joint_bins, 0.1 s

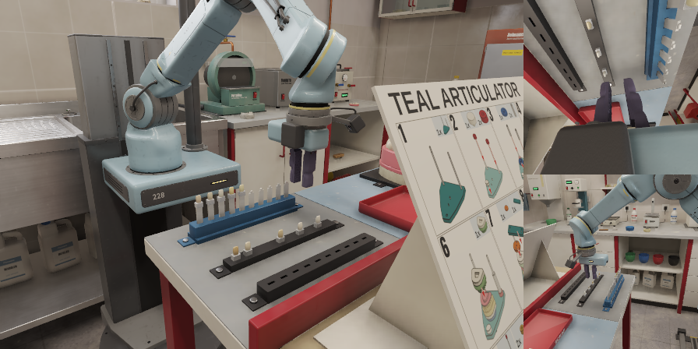R joints -26 43 -36 89 10 68 54, 619 39 99, -1 0 -100, -100 1 1, 17. Torso joints 531. Base. Camera 997 -347 283, -75 58 -32, 61 79 1

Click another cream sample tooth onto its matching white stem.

128 133 129 123 130 128 130 62 128 128 128 128
